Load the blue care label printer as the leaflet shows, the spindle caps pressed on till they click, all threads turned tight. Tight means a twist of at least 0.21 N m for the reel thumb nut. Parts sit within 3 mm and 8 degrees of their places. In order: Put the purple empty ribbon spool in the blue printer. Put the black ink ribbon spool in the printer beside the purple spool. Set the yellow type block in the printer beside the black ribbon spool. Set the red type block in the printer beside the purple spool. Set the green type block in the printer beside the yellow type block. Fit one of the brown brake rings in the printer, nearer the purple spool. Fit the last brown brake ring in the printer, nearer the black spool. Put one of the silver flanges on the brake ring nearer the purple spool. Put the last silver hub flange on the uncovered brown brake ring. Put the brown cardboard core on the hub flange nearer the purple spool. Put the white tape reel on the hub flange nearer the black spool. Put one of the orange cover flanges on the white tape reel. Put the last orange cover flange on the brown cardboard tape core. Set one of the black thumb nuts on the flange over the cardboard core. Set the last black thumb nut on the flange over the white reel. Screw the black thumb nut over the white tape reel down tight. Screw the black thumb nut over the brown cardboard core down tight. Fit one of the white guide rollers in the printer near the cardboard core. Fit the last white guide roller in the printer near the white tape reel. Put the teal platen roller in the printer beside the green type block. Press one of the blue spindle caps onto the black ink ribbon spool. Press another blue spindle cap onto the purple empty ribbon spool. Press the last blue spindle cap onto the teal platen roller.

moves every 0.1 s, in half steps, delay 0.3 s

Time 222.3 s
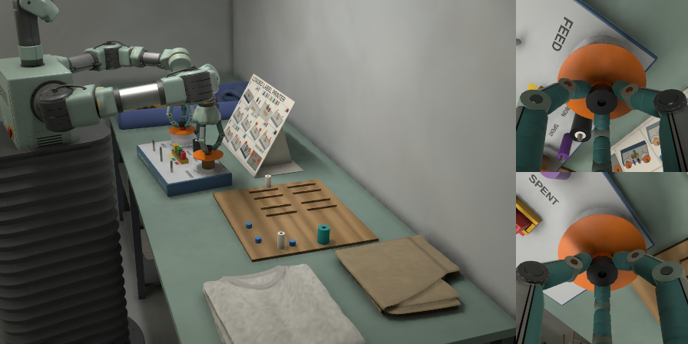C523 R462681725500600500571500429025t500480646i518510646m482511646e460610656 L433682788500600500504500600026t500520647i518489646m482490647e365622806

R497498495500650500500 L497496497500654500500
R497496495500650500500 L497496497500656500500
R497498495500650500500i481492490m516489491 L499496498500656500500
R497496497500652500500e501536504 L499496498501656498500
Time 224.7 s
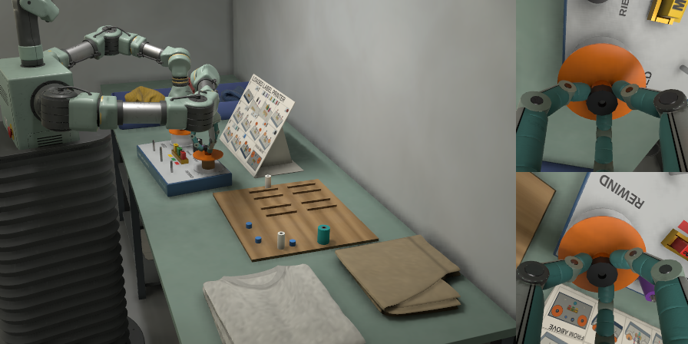C523 R462681725500600500459500591026t500480646i519506646m484515646e460629655 L433682788500600500458500409026t500520647i516488646m480492647e366607805

R499496498500526500500i478503491m511477490 L499496498500526500500i487517490m523505489
R501496498500526500500i478504491m510476490 L499496498500526500500
R501496498500528500500 L499496498500526500500i487519490
R501496498502528501500 L499496498500526500500m523503490
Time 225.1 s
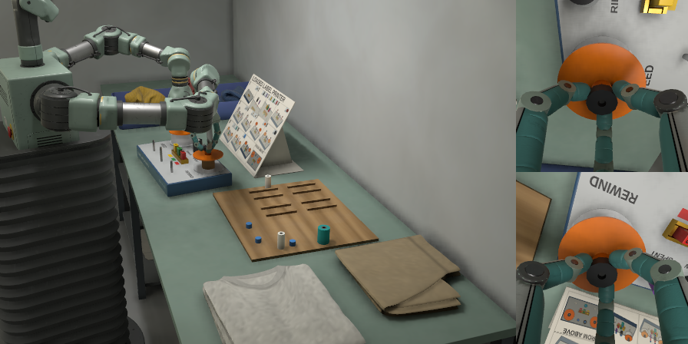C523 R462681725500600500473500596026t500480646i519506646m484515646e460630655 L433682788500600500446500416026t500521647i516487646m480492647e365607805

R501496498502528501500 L499496496500526500500i487521489m523502490
R499498498500496500500 L499498498500498500500
L499498498500490500500i488522489m524500490
hold
